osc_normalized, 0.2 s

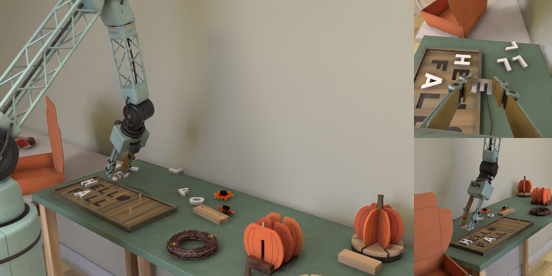R 655 286 79, 6 57 -82, 100 -10 1, 53. Camera -456 -1296 760, 69 67 -28, 69 -73 -3

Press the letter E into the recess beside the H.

[-0.241, 0.151, -0.015, -0.003, -0.011, 0.067, 0.52]
